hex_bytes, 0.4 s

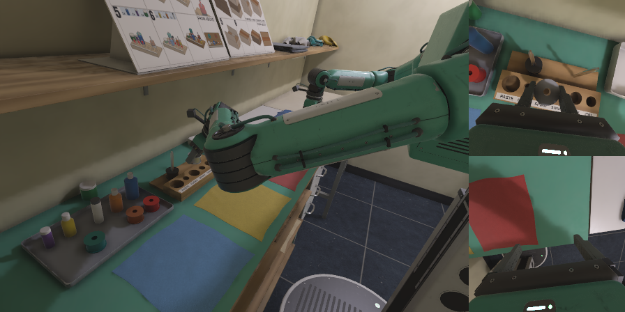R 369 384 1067, 0 100 0, 50 0 87, 110. L -99 448 790, -45 87 22, 46 1 89, 46. Base. Camera 546, 5 48 88, 99 -10 0

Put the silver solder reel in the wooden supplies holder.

800800800800800800000904A5E6E27C87FB86DAC5800800800
